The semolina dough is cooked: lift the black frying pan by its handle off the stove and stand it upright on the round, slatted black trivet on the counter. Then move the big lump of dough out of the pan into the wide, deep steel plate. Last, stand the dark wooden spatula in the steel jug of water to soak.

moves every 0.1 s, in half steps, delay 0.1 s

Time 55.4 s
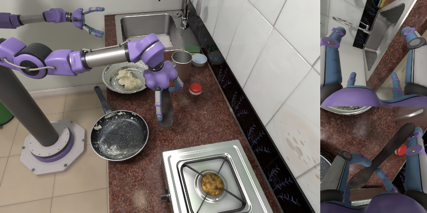C551 R513664413526594521595479475024t500477662i628500672m500521663r361500661 L406681580598520510503532405196t500610679i610500679m500390679r390500679

R525436555531516486500
R522434554533516485500
R521434552534516487500
R519434553534514487500
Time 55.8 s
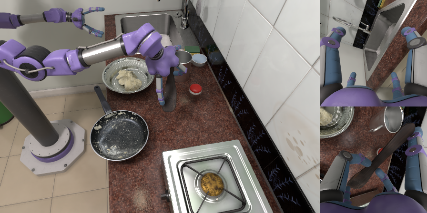C551 R518650425539584537588478459024t500477663i628500672m500521663r361500661 L406681580598520510503532405196t500610679i610500679m500390679r390500679

R518434555534514487500
R516438554534514487500
R516440554534514487500
R513440553534514487500
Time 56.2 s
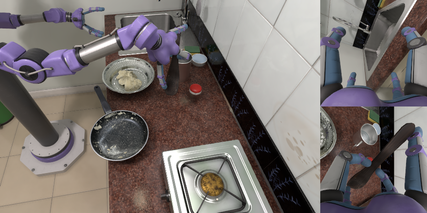C551 R522636437550570551581483445024t500477663i628500672m500521663r361500661 L406681580598520510503532405196t500610679i610500679m500390679r390500679

R511440554533514490500
R510444552533514490500
R510448552534514487500
R507454550534516487500
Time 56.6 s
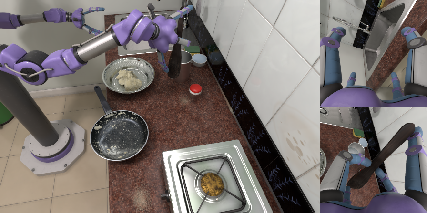C551 R525623449560553560574492433024t500477663i628500672m500521663r361500661 L406681580598520510503532405196t500610679i610500679m500390679r390500679

R505464550534516489500
R506472552534514489500
R505486550533514490500
R504498549531512491500
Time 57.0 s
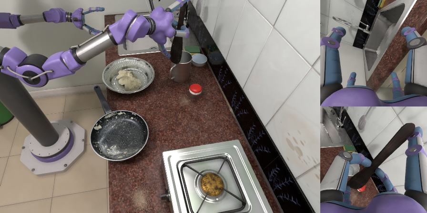C551 R526615460570533563566504425024t500477663i628500672m500521663r361500661 L406681580598520510503532405196t500610679i610500679m500390679r390500679

R503512540527510492500
R504518533522510495500
R503516525516508497500
R502512519512506497500
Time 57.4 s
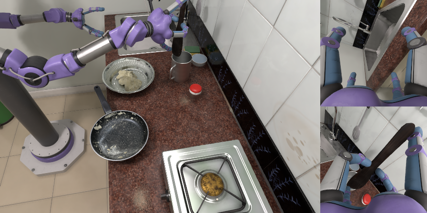C551 R527617468576518562560516422024t500477663i628500672m500521663r361500661 L406681580598520510503532405196t500610679i610500679m500390679r390500679

R501508508
hold
hold
hold
R496512500502504499500
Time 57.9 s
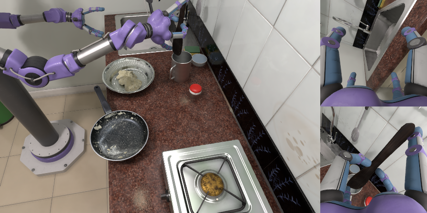C551 R527618470577515561559518421024t500477663i628500672m500521663r361500661 L406681580598520510503532405196t500610679i610500679m500390679r390500679

R493524499503510497500
R493532499502512495500
R495530498502510495500
R495532498
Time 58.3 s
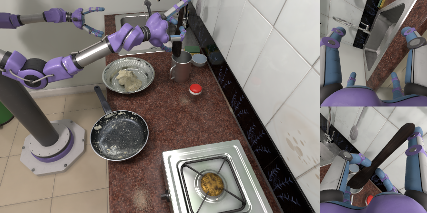C551 R526622469581513557555518418024t500477663i628500672m500521663r361500661 L406681580598520510503532405196t500610679i610500679m500390679r390500679

R495532498500502500500
R495534498
R494534496
R491538495500498500500
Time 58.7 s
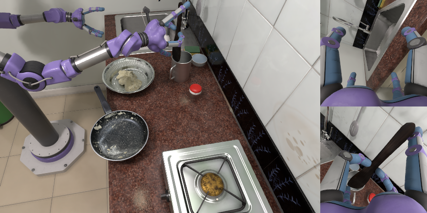C551 R525629469582512555553518417024t500477663i628500672m500521663r361500661 L406681580598520510503532405196t500610679i610500679m500390679r390500679

R490538493500496500500
R491542495
R493548494500498500500
R494552496500498500500
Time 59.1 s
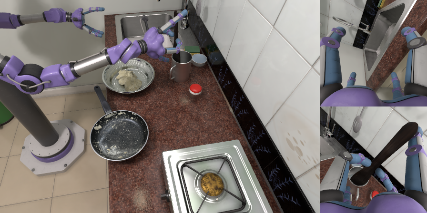C551 R524637468581512557555518418024t500477663i628500672m500521662r361500661 L406681580598520510503532405196t500610679i610500679m500390679r390500679

R497552497500498500500
R499552498
R502548499
R500542500
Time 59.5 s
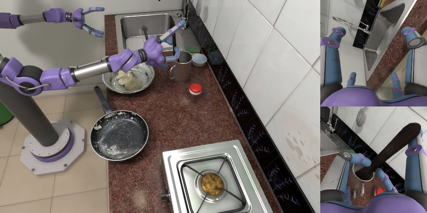C551 R523648467581512558556518419024t500477663i628500672m500520662r361500661 L406681580598520510503532405196t500610679i610500679m500390679r390500679

R500536500
R500530500500498500500
R502526499
R500516500
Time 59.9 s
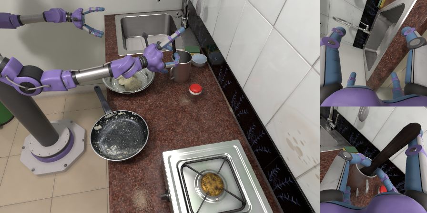C551 R523656467580511558556518419024t500477663i628500672m500520662r361500661 L406681580598520510503532405196t500610679i610500679m500390679r390500679

hold
hold
hold
R500502500t500502498i501500499m500497498
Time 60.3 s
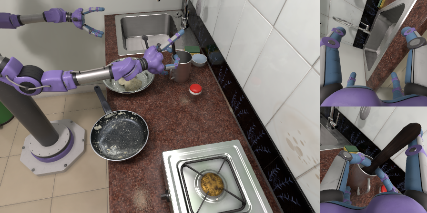C551 R523658467580511559556518419024t500477663i628500672m500520662r361500661 L406681580598520510503532405196t500610679i610500679m500390679r390500679

R500506500t500500501i501500500m500499500
Rt500498500m500502500
Rt500495500i501500499m500505500
Rt500490499i506500496m500512500r498500499
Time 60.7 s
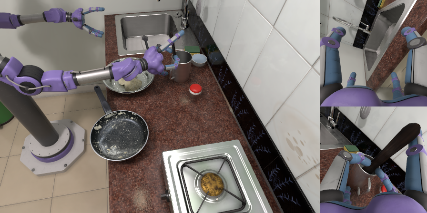C551 R523659467580512559556517419024t500476664i627500672m500520662r361500661 L406681580598520510503532405196t500610679i610500679m500390679r390500679

Rt500487507i512500492m500523515r496500498
R499492498t500476516i513500491m500524515
R496482495r497500498
R491470491t500487508i506500495m500512505r497500499
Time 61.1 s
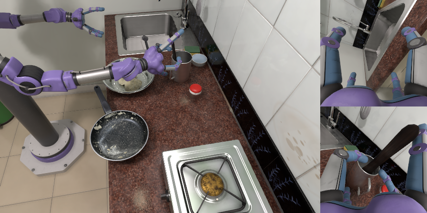C551 R523658467580512559556518419060t500461671i637500665m500540673r357500659 L406681580598520510503532405196t500610679i610500679m500390679r390500679

R487460486i506500495m500507503r499500500
R477450478t500497500r499500500
R463448471t500499500i503500497
R448446462498500501500
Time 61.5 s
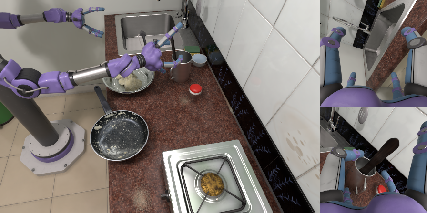C551 R520650464580512558556518419084t500448679i644500659m500552679r354500658 L406681580598520510503531405196t500610679i610500679m500390679r390500679

R438446460497500503500t500501500
R432450461490498511500i503500497
R433456464480498518500
R437460467475498522500i505500496
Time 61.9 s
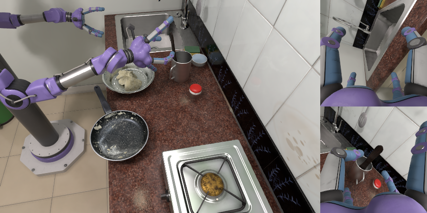C551 R508639456580517558555517418085t500448679i643500661m500552679r354500658 L406681580598520509503531405196t500610679i610500679m500390679r390500679

R441464472476498524500
R449468475478498523500i503500497
R457472478480498520500
R466478482483498516500
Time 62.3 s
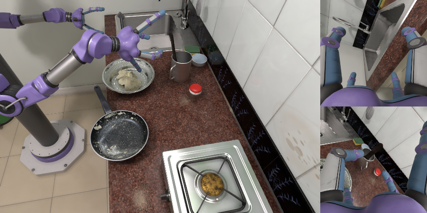C551 R495632449576539553553511416085t500448679i646500657m500552679r354500658 L406681580598520510503532405196t500610679i610500679m500390679r390500679

R474484486486498513500
R486490493
hold
R500500500
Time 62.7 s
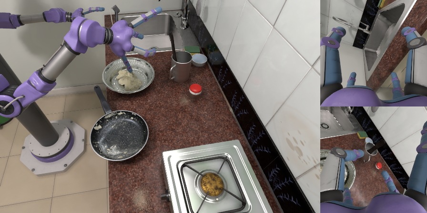C551 R489629446572549549553507416085t500448679i646500657m500552679r354500658 L406681580598520510503532405196t500610679i610500679m500390679r390500679

hold
hold
hold
hold
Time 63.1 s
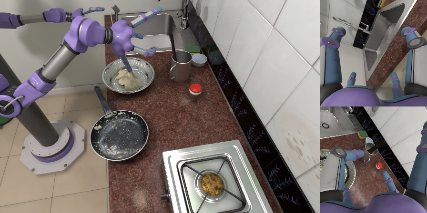C551 R489629446571550550553507416085t500448679i646500657m500552679r354500658 L406681580598520510503532405196t500610679i610500679m500390679r390500679

hold
hold
hold
hold
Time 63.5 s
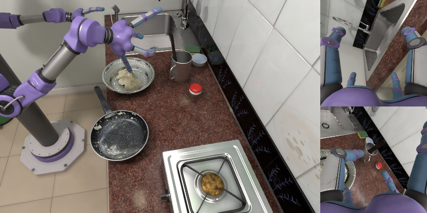C551 R489629446571550550553507416085t500448679i646500657m500552679r354500658 L406681580598520510503532405196t500610679i610500679m500390679r390500679

hold
hold
hold
hold
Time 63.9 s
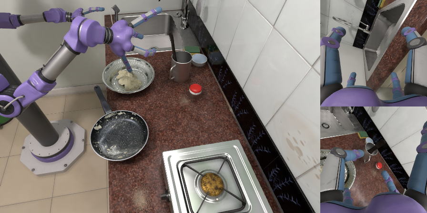C551 R489629446571550550553507416085t500448679i646500657m500552679r354500658 L406681580598520510503532405196t500610679i610500679m500390679r390500679

hold
hold
hold
hold
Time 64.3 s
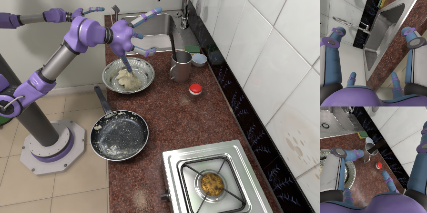C551 R489629446571550550553507416085t500448679i646500657m500552679r354500658 L406681580598520510503532405196t500610679i610500679m500390679r390500679

done
